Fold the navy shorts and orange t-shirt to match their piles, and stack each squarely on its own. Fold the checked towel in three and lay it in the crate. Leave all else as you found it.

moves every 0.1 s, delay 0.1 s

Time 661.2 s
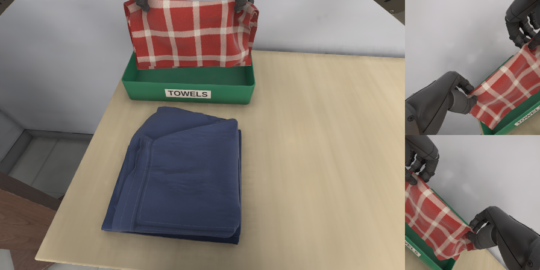C557 R518549364500597524484476596001t517543622i521558626m504558625r488552622l472554609e589537301 L470549365500597524482523405000t516456621i519441626m505442626r487448622l472446609e404543295 E500546

R493504511 L494503514500502500500
R496507510500502500500 L496506512500502500500
R499510508499501501500 L497509510499501500500
R500513505 L499512506
R501515503499500500500 L501514504
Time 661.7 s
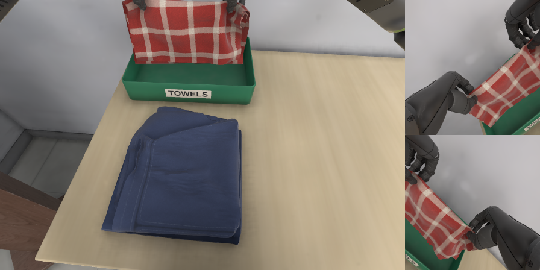C557 R515552369501598522486478597001t517542622i521558626m504558625r488552622l472554609e586539303 L468552371501598522479522405000t516456621i519441626m505442626r487448622l472446609e404545296 E500546

R501516501 L501515502500500500500
R501515500 L500515501499500500500
R500515499 L500517499
R500515499499500500500 L500516499
R501516499e502506500 L500517499499500500500
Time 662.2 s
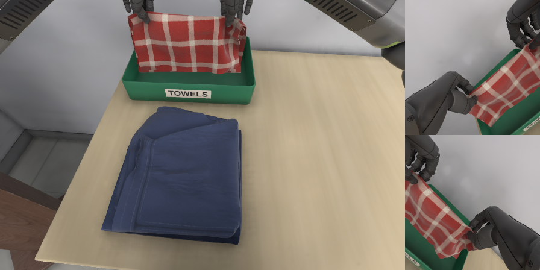C557 R515561371501598521486479597001t517542622i521558626m504558625r488552622l472554609e586543303 L468560372501598521479521404000t516456621i519441626m505442626r487448622l472446609e404550296 E500546

R501515499 L500516499
R501512499 L501514499e498505499
R500511499499500500500 L501512499
R500509499 L500508499499500500500
R500506499 L500506499
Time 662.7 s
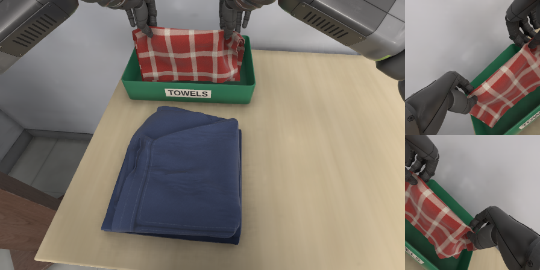C557 R515569370501598520486481597001t517542622i521558626m504558625r488552622l472554609e587547303 L468569372501598520479520404000t516456621i519441626m505442626r487448622l472446609e402553295 E500546

L500502499
hold
hold
hold
hold
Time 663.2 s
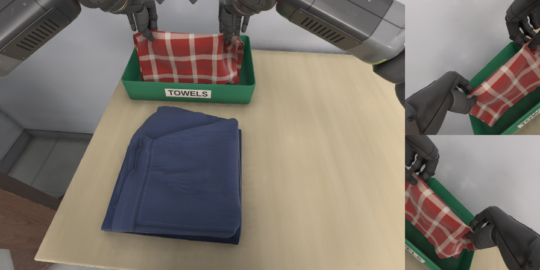C557 R515570371501598519486481597001t517542622i521558626m504558625r488552622l472554609e587548303 L468571372501598519479519404000t516456621i519441626m505442626r487448622l472446609e402554295 E500546

hold
hold
R500502499 L500502499
R500506500 L500505499
R501510501499500501500 L501509501499500500500
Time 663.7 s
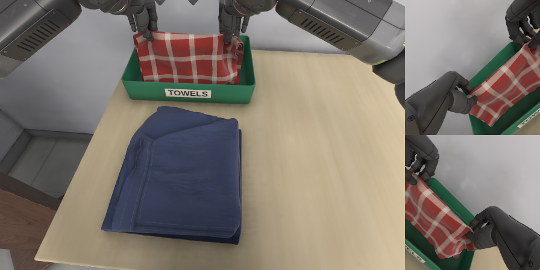C557 R515571371501598519486481597001t517542622i521558626m504558625r488552622l472554609e587548303 L468571372501598519479519404000t516456621i519441626m505442626r487448622l472446609e402554295 E500546

R501511503498500501500 L501511503
R501510506 L501511506499500500500
R500508509499500500500 L501508509499500500500
R501507510 L501507510499500500500
R501507511499500500500 L501507511
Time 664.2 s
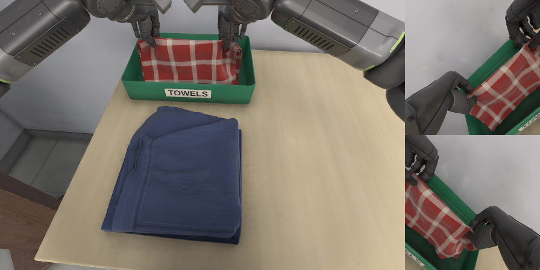C557 R515577374500599517486484598001t517542622i521558626m504558625r488552622l472554609e587551303 L468577376501599517479516404000t516456621i519441626m505442626r487448622l472446609e404557295 E500546

R502507511499500500500 L500507511499500501500
R501508510499500500500 L501508510
R501509509499500500500 L501508509499500500500
R501509509 L500509509499500500500
R501509509499501500500 L501509509499500500500
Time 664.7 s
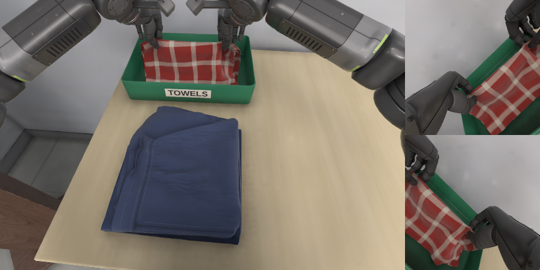C557 R516582380500599514486486598001t517542622i521558626m504558625r488552622l472554609e584553304 L468582382500599514479514403000t516456621i519441626m505442626r487448622l472446609e407558297 E500546

R501510509499500500500 L501510508499500500500
R501510508499500500500e493501502 L500510508499500500500
R501510508499500500500 L500510508499500500500
R501508508499500500500 L501509508499500500500
R501511508498500500500 L501510509499500500500
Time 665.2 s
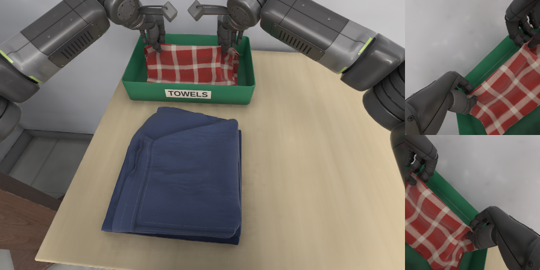C557 R516588385500599512486488598001t517542622i521558626m504558625r488552622l472554609e581554305 L468588387501599512479512403000t516456621i519441626m505442626r487448622l472446609e411560299 E500546

R500510509 L501510509498500500500
R501510509499500500500 L501510508
R501509508499500500500 L500509508499500500500
R501510508498500500500 L501509508499500500500
R501510508 L501510508498500500500
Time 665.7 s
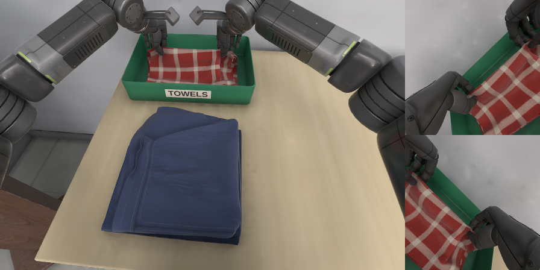C557 R516594390501600509486491599001t517542622i521558626m504558625r488552622l472554609e577557306 L468594392501600509479509403000t516456621i519441626m505442626r487448622l472446609e416562301 E500546

R501510508498500501500 L501511508
R500510507 L500511507498500501500
R501511506498500500500 L500511506
R501510505 L501509505499500500500
R501508505499500500500 L500508504499500500500
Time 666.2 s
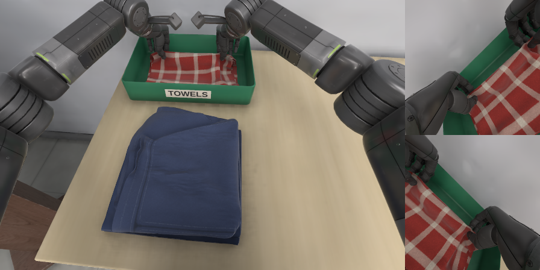C557 R516600394500600505486495599001t517542622i521558626m504558625r488552622l472554609e572559307 L468600396500600506479505402000t516456621i519441626m505442626r487448622l472446609e421563303 E500546

R500506503 L500505503499500500500
R500504502499500500500 L500504502499500500500
hold
hold
L501498499
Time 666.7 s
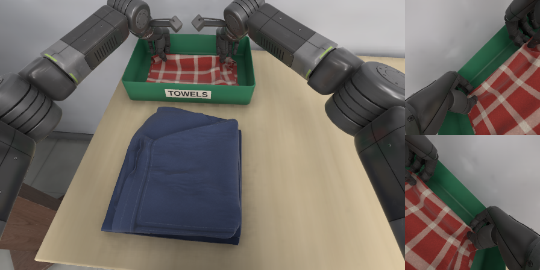C557 R516603396500600503486497599001t517542622i521558626m504558625r488552622l472554609e568560307 L469603397500600504479504402000t516456621i519441626m505442626r487448622l472446609e424564303 E500546

hold
R501499499
R501501501499500500500 L499501501499500500500
R502504503498500500500t502522490i499483493m501493497 L499503503498500500500t502481492i501517494m500509496
R502504504498500500500t501516494i499487495m500494498 L499504504498500500500t501487495i502514495m500507497
R501503503498500500500t500513495i499488496m500495498 L499502504498500500500t501490496i502512496m500506497
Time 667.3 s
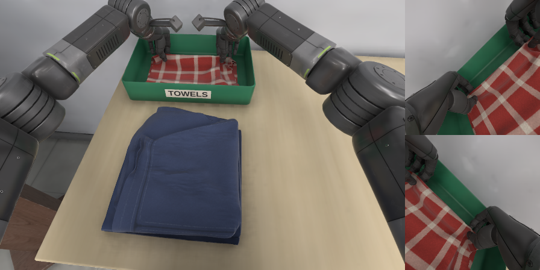C557 R517604397500600502486498599001t517542622i521558626m504558625r488552622l472554609e567560307 L468604398500600502479502402000t516456622i519441626m505442626r487448622l472446609e426564304 E500546

R501500502t500508497i499491497m500496499r500501500l500502500 L500500503t500495498i501510497m500505498r500499500l500498500
R501499502t499499500i500497499m500499499r500505500l500505500 L500499502t498503500i500504498m500502498r500495500l500495500
R501498503t499490502i500504500m500504500r500507499l500508500 L500499502t497512502i499497499m500496499r500489500l500491500
R500498503t498492502i500502500m500502500r500507500 L500499502t497509502i499499499m500498499r501493499l500494500
R500498502t498487501i500508500m500507500r500508500l500508500 L501498501t498514502i500492500m500492500r501492499l501493500
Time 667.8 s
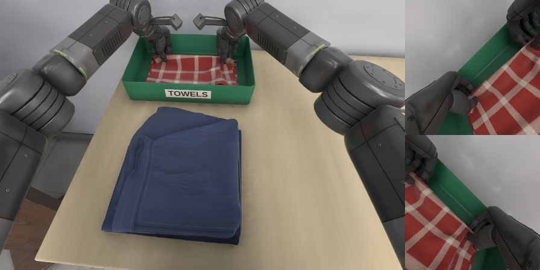C557 R517605399500600500486500599007t516537624i521559625m504560625r488557621l472560609e563560308 L468605401500600500479500402007t516463623i521441625m504441625r487441622l472440609e431563305 E500546

R500498500t499496500i500502500m500501500r500504500l500503500 L501498501t500505501i500497500m500497500r500497500
R500497500t500493500i500506500m500506500r500507500l500507500 L501497500t500508500i500493500m500493500r500492500l501492500
R500496500t501499500i500501500m500501500r500502500l500502500 L500496500t501501500i500498500m500498500r500497500l500496500
R500494499t500495500i500506500m500506500r500507500l500507500 L500494499t500505500i500495500m500495500r500494500l500494500
R501492498t500496500 L500491498t500503500
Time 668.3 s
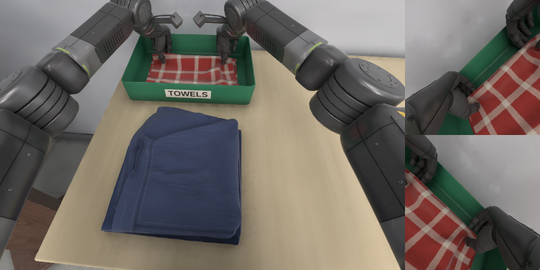C557 R517604400500600500486500599022t515528625i521565626m504565625r487565622l472568609e561559308 L468604402500600500479500402024t515473624i521434625m504434625r488433621l473432610e432562305 E500546

R501488498501500500500r500504500 L500488498501500500500
R501484498502500500500t500499500i500501500r500501500l500501500 L500484498502500500500t500502500i500498500m500498500r500498500l500498500
R500480497503500500500t500498500i500501500m500502500r500501500l500501500 L500480497503500500500e493491500
R500478495504500500500i500501500 L500477496504500500500
R501479495504500500500e509491500 L499479495504500500500
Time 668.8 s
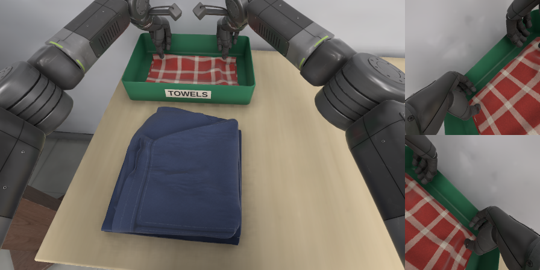C557 R517598400500600503486497599030t515524624i521569626m504569625r487570621l472572609e563557308 L468598402500600503479503402031t515476624i521430625m504430625r487429622l473428610e430559305 E500546

R502482495 L499482495
R503479493502500500500 L497479494502500500500
R505474491503500500500 L495474492502500500500
R507472489503500500500 L493472489503500500500
R508473487503500500500 L492473487503500500500
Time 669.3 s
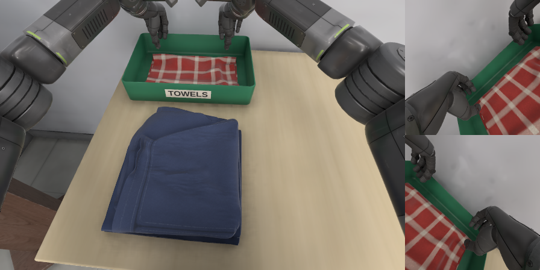C557 R518587397500600508486492599032t515523624i521570626m504571625r487571622l472573609e570552307 L467587399500600508479508403031t515476624i521430625m504430625r487429622l473428610e424556304 E500546

R510474485 L489475486502500500500
R511476484501500500500 L488476486502500500500
R513478483501500500500 L486477484
R514481482501500500500e521492493 L485480483501500500500
R514484482501500500500 L486484484501500500500
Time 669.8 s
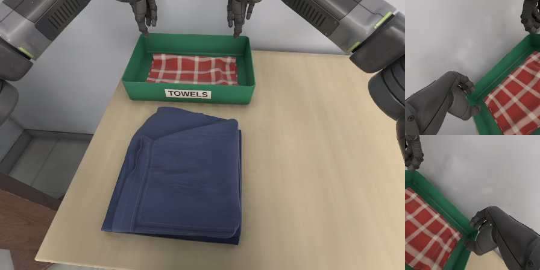C557 R523574391500599512486488598032t515523624i521570626m504571625r487571622l472573609e580549305 L461574393500599512479512403031t515476624i521430625m504430625r487429622l473428610e413553300 E500546

R512487484501500500500 L487487485
R510490487 L490490488
R507493491 L493493492500500500500
R504496495500500500500 L496496495
hold
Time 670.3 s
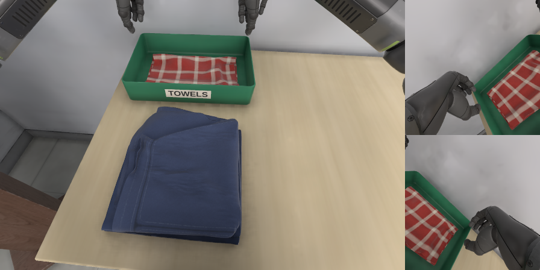C557 R529568384500599514486486598032t515523624i521570626m504571625r487571622l472573609e589546302 L455569387500599514479513403031t515476624i521430625m504430625r487429622l473428610e406552297 E500546

hold
hold
R503496492501500500500t500499500i500502500m500501500r500502500l500502500 L500496492501500500500t500502500i500498500m500498500r500499500l500498500
R507492484t500498500i500503500m500502500 L500492483502499500500t500503500i500497500m500497500r500497500l500497500e489497494
R511487475502500500500t500496500i500504500m500504500r500504500l500504500 L498488473t500505500i500496500m500496500r500496500l500495500e482496489
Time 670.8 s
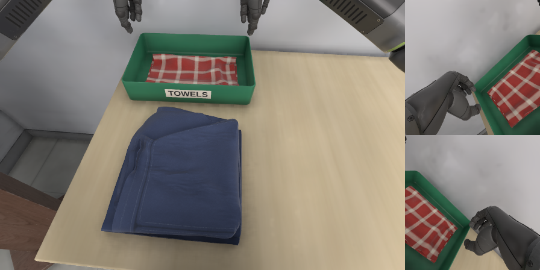C557 R531567380500599515487485598034t514522624i521572626m504571625r487572622l472574609e592546300 L454567383500599515479515403034t515478624i521429625m504428625r487428622l473426610e403551295 E500546

R514485468t501498500i500502500m500502500r500502500l500502500 L498484467502499500500t500503500r500497500l500497500
R516484465502500500500t501495500i500505500m500505500r500505500l500505500 L497483464502498499500t500505500i500495500m500495500r500495500l500495500
R516484466502500500500t500498500i500502500m500502500r500502500l500502500e525494483 L498484464502498499500t500502500i500498500m500498500r500498500l500498500
R515484466502500500500t500493500i500506500m500506500r500506500l501506500 L497485464t501506500i500494500m500494500r500494500l500494500
R515484466t500498500i500501500m500501500r500501500l501501500 L497484464501499500500t501502500i500498500m500498500r500498500l500498500
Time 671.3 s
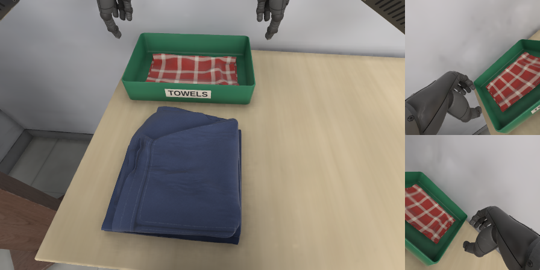C557 R538560366500598519487482597043t515518624i521576626m504576625r487577622l472578609e603545295 L453560368500598519482518403044t514482624i521424625m504424625r487423622l473421610e394550289 E500546

R516485466501499500500t500493500i500506500m500506500r500506500l501505500 L497484464502498500500t500507500i500494500m500494500r500494500l500494500
R515484467502499500500t500499500i500501500m500501500r500501500l500501500 L498484465502498500500t500502500i500498500m500498500r500498500l500499499
R516484466502500500500t500493500i500507500m500507500r500507500l500507500 L498483464502499500500t500507500i500493500m500493500r500493500l500494499
R515483466502500500500t500498500i500502500m500502500r500502500l500502500 L498483464502499500500t500502500i500498500m500498500r500498500l500499500
R513485470t500493500i500507500m500507500r500507500l500507499 L497485467t500507500i500494500m500494500r500494500l500493500
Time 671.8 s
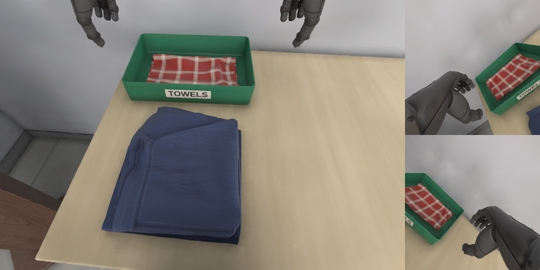C557 R546552349500597523486478596056t515511625i521582626m504582625r487583622l473585609e615543285 L452552349500597523485522404057t515489624i521417625m504417625r487416622l473414609e387548282 E500546

R511488474501500500500t500498500i500502500m500502500r500502500l500501500 L498488472501499500500t500502500i500499500m500499500r500499500l500498500e492491490
R508491480t500494500i500505500m500505500r500506500l500505499 L498490479t500505500i500495500m500495500r500495500l501498500
R506493486 L499493485500499500500l500499500
R503496492500500500500 L499496492
R501498497 Ll500498499
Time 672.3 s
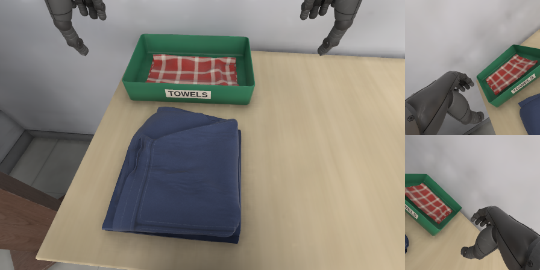C557 R551548339500597524486476596069t515505625i521588626m504588625r487590622l473591608e621542279 L451548338500597524487524404068t515495624i521411625m504411625r487411622l473410609e383544278 E500546

hold
hold
E498499
E484494
E458485
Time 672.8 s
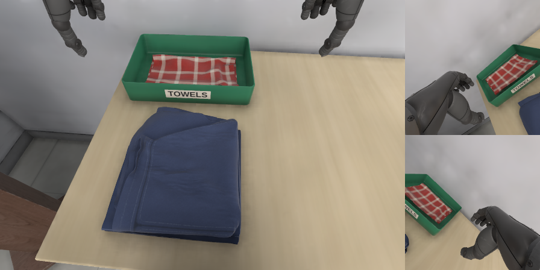C556 R550548338500597524486476596070t515504625i521589626m504589625r487590622l473591608e621542278 L450548338499597524487524404069t515495624i521411625m504411625r487410622l473412609e382544277 E500546

E425473
E393462
E367453
E351447
E346445
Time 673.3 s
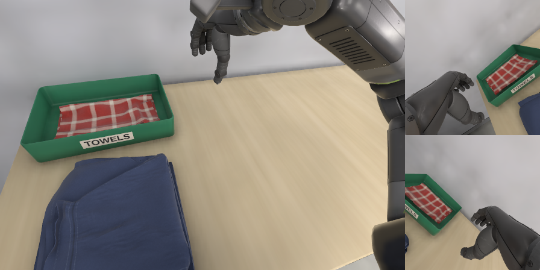C545 R497551347489597522444476579070t515504625i521589626m504589625r487590622l473591608e587545325 L408551301489597521532524408069t515495624i521411625m504411625r487410622l473412609e375547216 E473536

E353447
E372453
E400464
E436477
hold
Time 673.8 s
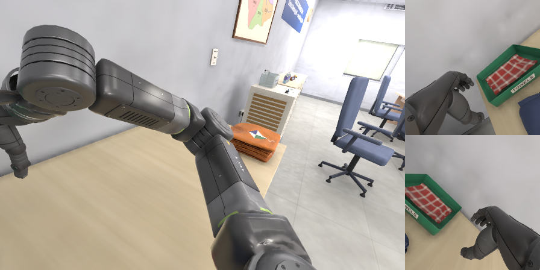C526 R423558315478597509406476524070t515504625i521589626m504589625r487590622l473591608e506552356 L385558222478597509583524450069t515495624i521411625m504411625r487410622l473412609e414554136 E433522

hold
hold
hold
hold
hold
